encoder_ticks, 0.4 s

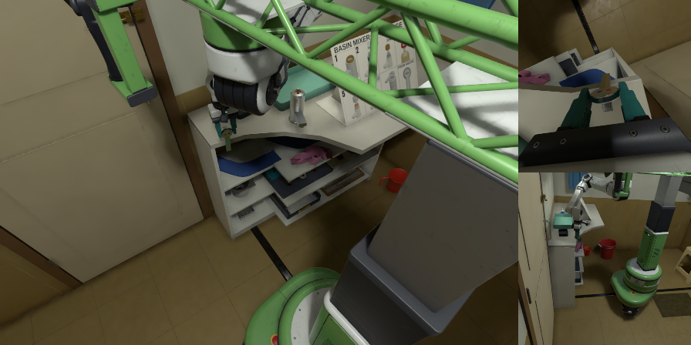R joints 67 96 -127 118 -103 54 -108, 640 -102 851, 0 0 -100, 32 95 0, 45. Torso joints 455. Base. Camera -92 295 1587, 52 -38 -77, -63 -78 -4
2810,3141,603,3387,877,2666,814,45,455,0,0,2048

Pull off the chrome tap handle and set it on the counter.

2788,3141,620,3342,823,2648,834,42,455,0,0,2048
